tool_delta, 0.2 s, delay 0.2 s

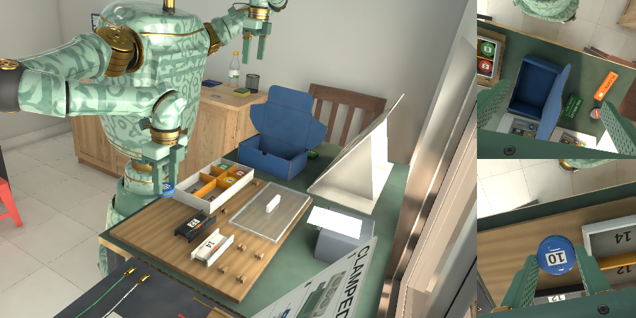R -139 437 720, 0 100 1, 49 -1 87, 44. L 67 182 1142, 0 100 0, 43 0 90, 110. Camera 519, 4 44 90, 100 -10 0

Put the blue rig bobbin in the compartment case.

R490597495500501500490 L499500500
